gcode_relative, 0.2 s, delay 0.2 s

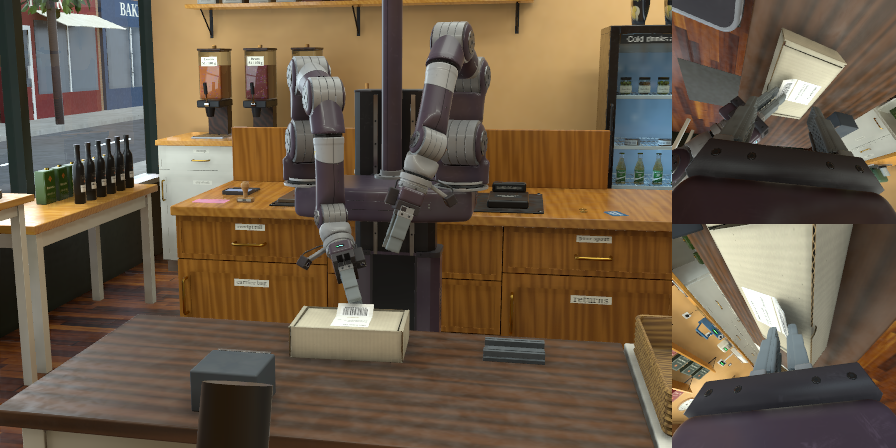R 405 -4 92, 65 37 -67, -71 -4 -71, 14. L 378 72 207, 22 -31 -93, 96 25 15, 70. Base. Camera 2122 349 593, -96 -22 -19, -22 98 -1

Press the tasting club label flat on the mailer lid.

T1 G91 G1 X-6.5 Y-4.2 Z7.9
T2 G91 G1 X-0.5 Y-0.1 Z0.2
